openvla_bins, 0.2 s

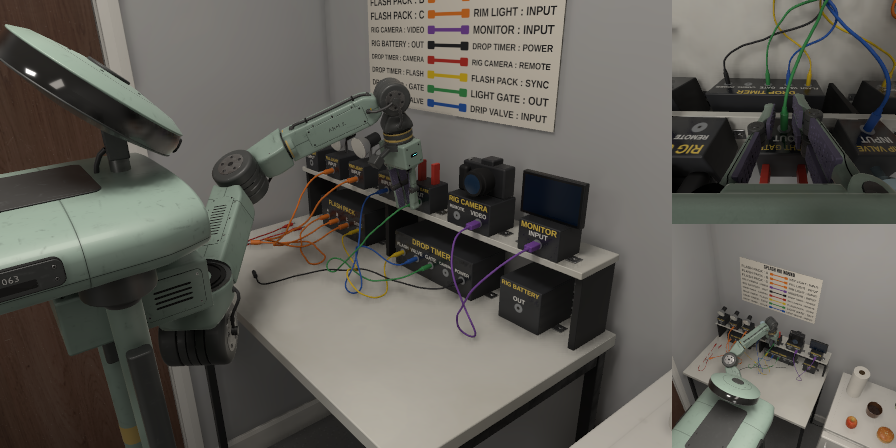R 168 -56 1244, 21 86 46, -57 -28 77, 22. Base. Camera 630, -6 -93 -37

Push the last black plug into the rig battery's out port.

123 122 122 128 128 128 46 128 128 128
